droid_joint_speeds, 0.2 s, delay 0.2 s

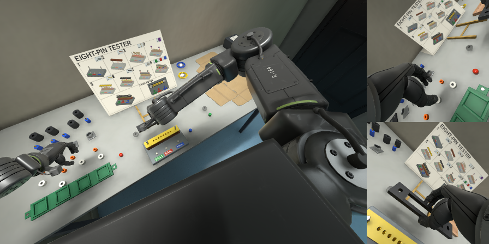R joints 89 29 -117 120 33 -70 102, 455 -40 923, 1 0 -100, 99 15 1, 26, tips 13 19 104, 20 57 105, 5 58 105, -8 35 48, -18 34 44. L joints 87 85 -115 131 38 -43 57, 414 296 937, 0 0 -100, -98 20 0, 30, tips 13 -18 105, 20 -61 106, 6 -60 106, -8 -33 55, -18 -33 50. Torso joints 780. Base. Camera 115 -26 1434, 47 -21 -86, -40 -92 0

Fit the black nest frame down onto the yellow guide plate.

[-0.06, -0.10, -0.18, 0.07, -0.17, -0.08, 0.24, 0.86, 0.000, 0.000, 0.000, 0.000, 0.000, 0.000, 0.000, 0.000, 0.000, 0.000, 0.000, 0.000, 0.000, 0.000, 0.000, -0.01, -0.01, 0.00, -0.01, -0.01, 0.00, 0.01, 0.62, 0.000, 0.000, 0.000, 0.000, 0.000, 0.000, 0.000, 0.000, 0.000, 0.000, 0.000, 0.000, 0.000, 0.000, 0.000, 0.003, 0.000, 0.000, 0.00]
